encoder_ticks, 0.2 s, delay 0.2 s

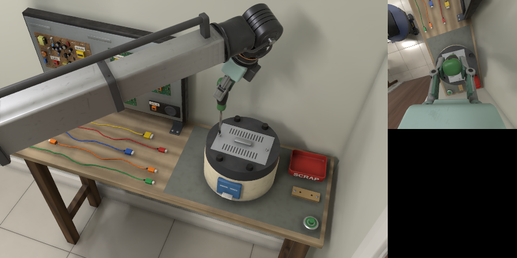R joints 42 95 203 208 18 -105 -117, 711 -504 323, 7 33 -94, 98 -21 0, 32. Torso joints 707. Base. Camera -15 -709 986, 63 25 -73, 37 -93 0
2525,3133,203,208,2251,855,719,32,707,0,0,2048

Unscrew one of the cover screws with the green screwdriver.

2525,3138,162,167,2244,1080,1383,0,707,0,0,2048
